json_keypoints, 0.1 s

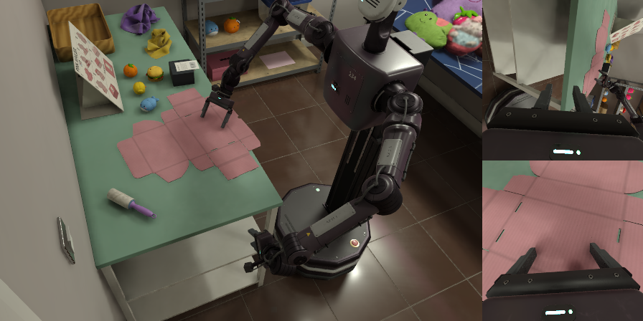R 478 -400 799, 55 35 -76, 53 -85 0, 107. L 571 252 836, 5 -83 -55, 0 -56 83, 40. Base. Camera 925 847 2015, -29 -60 -75, -92 39 4
{"right": {"points": [411.4, -441.8, 889.3, 444.1, -346.1, 798.6, 511.8, -454.1, 798.6]}, "left": {"points": [565.4, 351.2, 902.3, 571.2, 234.7, 860.8, 571.1, 268.3, 810.6]}, "base": [0.0, 0.0, 0.000]}

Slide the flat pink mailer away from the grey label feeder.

{"right": {"points": [395.0, -424.3, 885.2, 426.4, -329.3, 793.2, 493.8, -437.9, 792.8]}, "left": {"points": [565.6, 351.2, 902.4, 571.5, 234.8, 860.9, 571.3, 268.4, 810.6]}, "base": [-0.1, 0.1, 0.000]}
